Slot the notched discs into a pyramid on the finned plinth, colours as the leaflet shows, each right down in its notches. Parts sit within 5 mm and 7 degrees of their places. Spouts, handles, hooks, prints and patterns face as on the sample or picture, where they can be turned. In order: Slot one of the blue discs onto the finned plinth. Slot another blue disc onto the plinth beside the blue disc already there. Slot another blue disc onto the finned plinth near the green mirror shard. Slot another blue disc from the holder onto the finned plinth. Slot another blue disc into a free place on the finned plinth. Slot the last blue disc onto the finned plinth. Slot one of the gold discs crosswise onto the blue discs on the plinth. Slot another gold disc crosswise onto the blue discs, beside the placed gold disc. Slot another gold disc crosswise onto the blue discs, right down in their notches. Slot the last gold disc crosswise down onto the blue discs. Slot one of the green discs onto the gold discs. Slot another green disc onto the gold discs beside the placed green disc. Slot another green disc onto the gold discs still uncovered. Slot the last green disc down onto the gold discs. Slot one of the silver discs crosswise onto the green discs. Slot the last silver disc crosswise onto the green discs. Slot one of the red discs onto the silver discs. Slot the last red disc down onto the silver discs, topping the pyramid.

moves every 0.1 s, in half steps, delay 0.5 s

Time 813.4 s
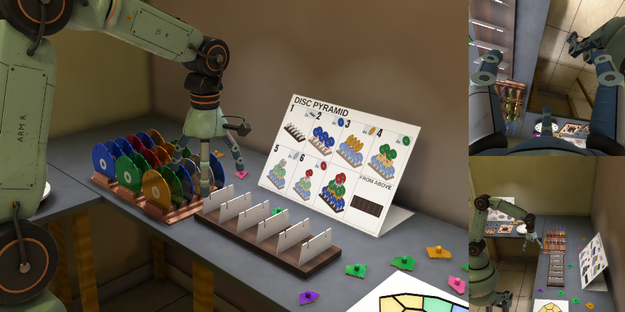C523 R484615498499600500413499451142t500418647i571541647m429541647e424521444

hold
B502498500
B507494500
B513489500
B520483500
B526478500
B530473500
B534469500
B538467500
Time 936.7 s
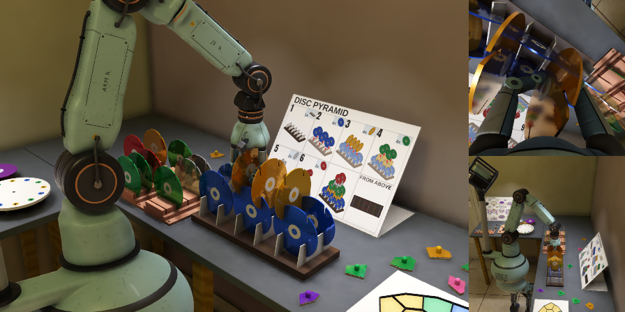C523 R509635538499600501430498571000t500491646i504504645m494504645e445521510

R500516500
R502522500
R502528500502500500500m524486481
R502532500
R502532500500500500500
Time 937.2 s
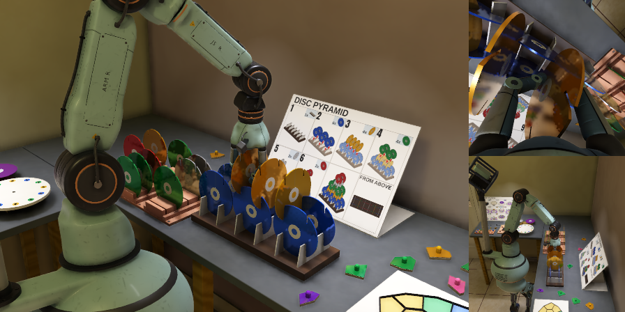C523 R509635538499600502430498571000t500492645i504504645m494504645e445521510

R502528500
R502524500t500518489
R502522500
hold
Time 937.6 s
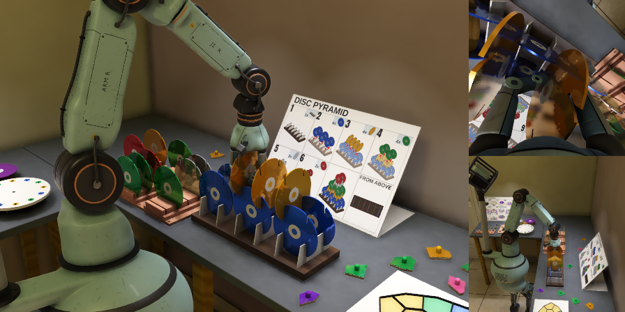C523 R509637538500600503430498571000t500493644i504505645m494505645e446522511

hold
R504524500498500502500
R504530502496500504500
R504532502495500506500
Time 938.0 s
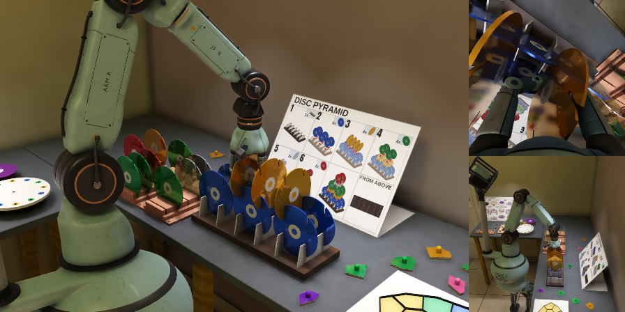C523 R509639538500600503430498571000t500493644i504505645m494505645e447522511

R504532502493500507500
R502528502492500505500
R502530502494500504500
R502528502496500504500
R502528502
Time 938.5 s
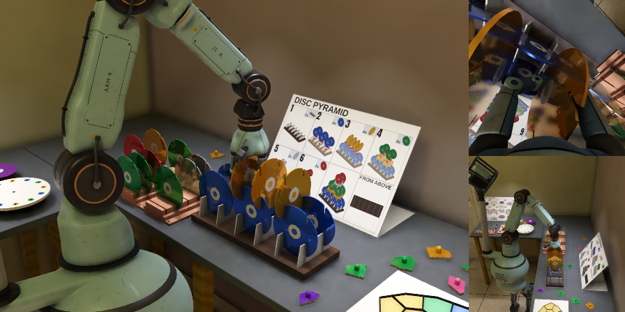C523 R510641538499600501430498571000t500493644i504505645m494505645e449523513

hold
R500528502498500502500
hold
hold
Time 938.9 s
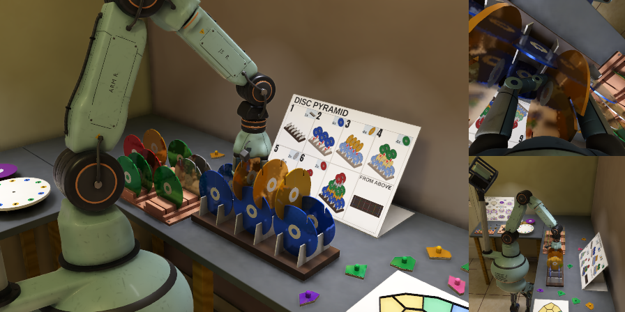C523 R510642538496600497430499571000t500493644i504505645m494505645e452524514

R500520502t500509495i487491491m513491492
R500512502t500501500i499500500m501500500
R498506502t500498500i502501500m498501500
R498502502t500498500
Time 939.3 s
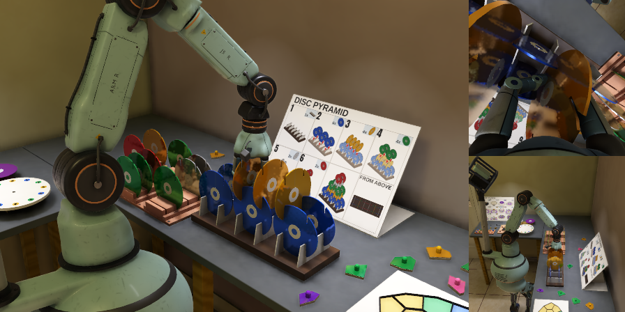C523 R510642538496600496430499571000t500493644i504505645m494505645e452524515

R498492502t500499499
R498482500
R498468500
R500452500
R500434500t500502499
